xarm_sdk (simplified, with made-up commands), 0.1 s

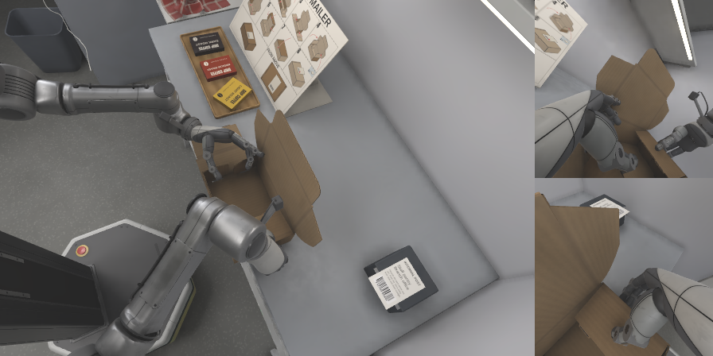R 507 -174 867, 18 50 -85, 27 -85 -45, 47, tips 14 20 134, 25 83 135, 7 83 135, -12 84 131. L 499 22 888, -4 -98 -18, -98 7 -20, 84, tips 12 -12 134, 27 -133 125, 7 -91 135, -8 -94 131. Base. Camera 361 -311 1622, 26 34 -90, 90 -42 10
right.set_servo_cartesian([507.2, -174.1, 867.2, -152.1, -16.7, 8.8])
right.set_gripper_position(388)
right.move_thumb(13.5, 19.8, 134.1)
right.move_index(25.0, 83.1, 135.3)
right.move_middle(6.7, 83.4, 135.0)
right.move_ring(-11.6, 83.8, 131.4)
left.set_servo_cartesian([498.7, 22.3, 888.0, -131.9, -74.6, -141.2])
left.set_gripper_position(687)
left.move_thumb(12.2, -12.0, 134.3)
left.move_index(26.6, -133.1, 124.8)
left.move_middle(6.7, -90.9, 135.4)
left.move_ring(-7.7, -94.4, 130.9)
base.move(0.0, 0.0, 0.0)

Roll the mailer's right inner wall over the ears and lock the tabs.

right.set_servo_cartesian([506.8, -170.4, 858.4, -161.9, -18.3, 11.8])
right.set_gripper_position(382)
right.move_thumb(13.3, 20.5, 134.9)
right.move_index(24.9, 83.1, 135.0)
right.move_middle(6.6, 82.7, 135.5)
right.move_ring(-11.6, 83.7, 131.3)
left.set_servo_cartesian([498.2, 22.4, 882.2, -132.9, -75.6, -140.2])
left.set_gripper_position(716)
left.move_thumb(12.4, -8.8, 134.2)
left.move_index(26.6, -136.2, 122.6)
left.move_middle(6.3, -90.8, 135.5)
left.move_ring(-11.0, -91.7, 131.4)
base.move(0.0, -0.1, 0.0)
